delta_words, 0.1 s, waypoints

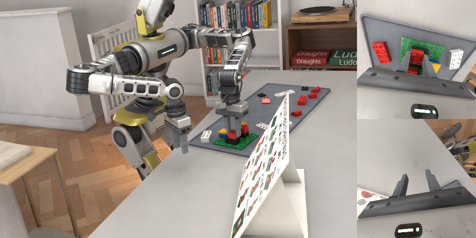R -73 635 1281, 0 100 0, -46 0 89, 46. L 119 660 1403, 0 100 0, -79 0 61, 30. Base. Camera 717, -5 38 92, 99 13 0

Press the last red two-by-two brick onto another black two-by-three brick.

R up 1 away 1 ccw 1 L down 4 close 30 B500500500
